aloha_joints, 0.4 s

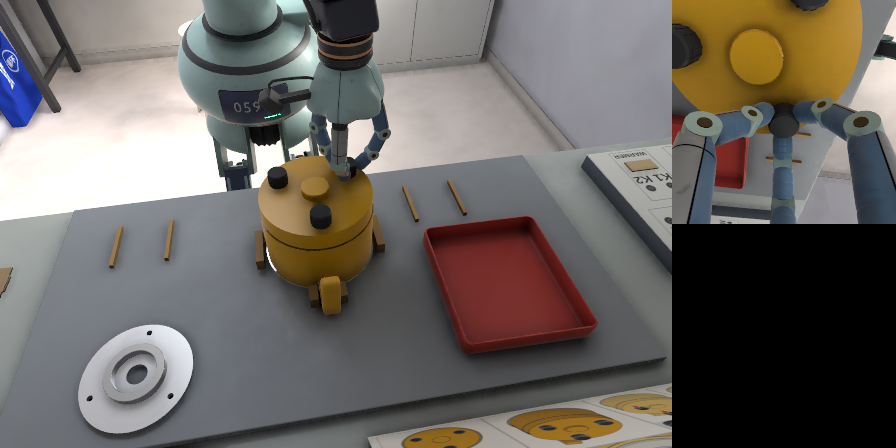R joints -16 22 107 -3 42 -141, 441 131 144, 1 0 -100, -93 36 -1, 20, tips 0 -18 146, 17 8 145, -16 8 145. Torso joints 273. Base. Camera 881 52 518, -66 9 -74, 16 99 -2
[-0.282, 0.389, 1.871, -0.056, 0.739, -2.457, 0.14, 0.000, -0.018, 0.146, 0.017, 0.008, 0.145, -0.016, 0.008, 0.145, 0.273, 0.000, 0.000, 0.000]

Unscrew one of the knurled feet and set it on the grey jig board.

[-0.285, 0.386, 1.873, -0.059, 0.739, -2.910, 0.04, 0.000, -0.010, 0.142, 0.008, 0.002, 0.140, -0.007, 0.004, 0.141, 0.273, 0.000, 0.000, 0.000]
